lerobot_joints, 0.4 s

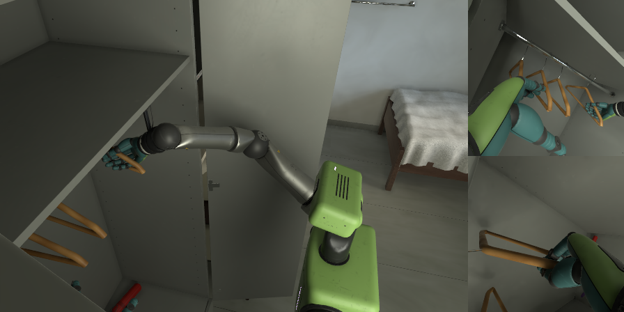R joints 123 14 -89 61 -110 77 -20, 733 -48 1473, 81 52 -26, 32 -77 -55, 0, tips 14 46 122, 21 49 125, 4 50 124, -13 47 122, -28 49 109. L joints 50 58 10 104 -83 60 -127, 497 339 1459, 34 -92 -18, -87 -23 -43, 96, tips 15 12 123, 21 -106 124, 4 -106 125, -13 -107 122, -28 -104 102. Camera 156 638 2094, 21 -77 -60, -96 -27 1
{"right_j1.pos": 123.4, "right_j2.pos": 14.0, "right_j3.pos": -88.5, "right_j4.pos": 60.6, "right_j5.pos": -110.4, "right_j6.pos": 77.1, "right_j7.pos": -19.7, "right_grip.pos": 0, "right_thumb_x.pos": 13.6, "right_thumb_y.pos": 46.2, "right_thumb_z.pos": 122.1, "right_index_x.pos": 21.1, "right_index_y.pos": 48.9, "right_index_z.pos": 125.2, "right_middle_x.pos": 4.2, "right_middle_y.pos": 49.6, "right_middle_z.pos": 124.2, "right_ring_x.pos": -12.6, "right_ring_y.pos": 46.8, "right_ring_z.pos": 122.0, "right_little_x.pos": -28.2, "right_little_y.pos": 48.8, "right_little_z.pos": 108.6, "left_j1.pos": 50.3, "left_j2.pos": 57.6, "left_j3.pos": 10.1, "left_j4.pos": 104.5, "left_j5.pos": -83.5, "left_j6.pos": 60.5, "left_j7.pos": -126.7, "left_grip.pos": 100, "left_thumb_x.pos": 15.0, "left_thumb_y.pos": 12.0, "left_thumb_z.pos": 123.1, "left_index_x.pos": 21.1, "left_index_y.pos": -105.6, "left_index_z.pos": 124.2, "left_middle_x.pos": 4.0, "left_middle_y.pos": -106.2, "left_middle_z.pos": 125.3, "left_ring_x.pos": -12.6, "left_ring_y.pos": -106.9, "left_ring_z.pos": 121.5, "left_little_x.pos": -28.1, "left_little_y.pos": -104.4, "left_little_z.pos": 102.2}

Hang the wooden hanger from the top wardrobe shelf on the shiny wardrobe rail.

{"right_j1.pos": 122.3, "right_j2.pos": 13.3, "right_j3.pos": -89.0, "right_j4.pos": 59.1, "right_j5.pos": -111.1, "right_j6.pos": 75.6, "right_j7.pos": -20.0, "right_grip.pos": 0, "right_thumb_x.pos": 27.5, "right_thumb_y.pos": 65.9, "right_thumb_z.pos": 112.0, "right_index_x.pos": 18.2, "right_index_y.pos": 27.1, "right_index_z.pos": 114.2, "right_middle_x.pos": 4.7, "right_middle_y.pos": 43.7, "right_middle_z.pos": 121.1, "right_ring_x.pos": -12.6, "right_ring_y.pos": 46.8, "right_ring_z.pos": 122.0, "right_little_x.pos": -33.6, "right_little_y.pos": 46.9, "right_little_z.pos": 108.2, "left_j1.pos": 50.3, "left_j2.pos": 57.6, "left_j3.pos": 10.1, "left_j4.pos": 104.5, "left_j5.pos": -83.5, "left_j6.pos": 60.5, "left_j7.pos": -126.7, "left_grip.pos": 100, "left_thumb_x.pos": 15.0, "left_thumb_y.pos": 11.9, "left_thumb_z.pos": 123.1, "left_index_x.pos": 21.1, "left_index_y.pos": -105.6, "left_index_z.pos": 124.2, "left_middle_x.pos": 4.0, "left_middle_y.pos": -106.2, "left_middle_z.pos": 125.3, "left_ring_x.pos": -12.6, "left_ring_y.pos": -106.9, "left_ring_z.pos": 121.5, "left_little_x.pos": -28.1, "left_little_y.pos": -104.4, "left_little_z.pos": 102.2}
